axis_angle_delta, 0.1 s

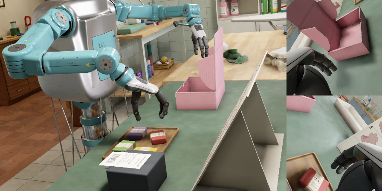R 477 -407 97, 0 0 -100, 89 46 0, 58, tips 15 10 125, 21 83 125, 4 83 125. L 470 281 142, 0 0 -100, -62 79 0, 73, tips 15 -3 125, 21 -91 125, 4 -91 125. Base. Camera 933 -1423 501, -40 87 -29, 92 38 -13

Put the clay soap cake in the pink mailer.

right position: 0.6 1.9 -3.0; rotation: -0.01 -0.21 -0.98 0.4; gripper: 5.8; thumb: 0.0 0.1 0.0; index: 0.0 0.0 0.0
left position: 0.0 0.0 0.0; gripper: 7.3; thumb: 0.0 -0.1 0.0; index: 0.0 0.0 0.0; middle: 0.0 0.0 0.0
base: 0.0 0.0 0.0
